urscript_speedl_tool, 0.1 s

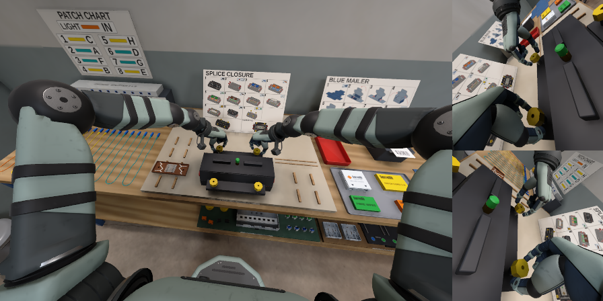R 132 481 420, 0 100 0, -75 1 67, 20, tips 12 17 104, 13 62 105, 5 36 62, -9 34 55. L -31 481 437, 0 100 0, -87 0 -49, 20, tips 13 -16 104, 12 -62 105, 5 -36 62, -8 -33 55. Base. Head 6 49. Camera 583, 0 75 66, 100 0 0

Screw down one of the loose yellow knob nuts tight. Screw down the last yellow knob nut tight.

speedl(in_tool([0.004, 0.003, -0.004, 0.02, -0.01, -1.88]), a=5) # right
rq_move(190) # right
set_thumb([0.000, 0.000, 0.000]) # right
set_index([0.000, 0.000, 0.000]) # right
set_middle([0.000, 0.000, 0.000]) # right
set_ring([0.000, 0.000, 0.000]) # right
speedl(in_tool([-0.002, 0.005, 0.001, -0.04, 0.00, -1.82]), a=5) # left
rq_move(191) # left
set_thumb([0.000, 0.000, 0.000]) # left
set_index([0.000, 0.000, 0.000]) # left
set_middle([0.000, 0.000, 0.000]) # left
set_ring([0.000, 0.000, 0.000]) # left
set_base([0.000, 0.000, 0.00])
set_head([0.00, 0.00])
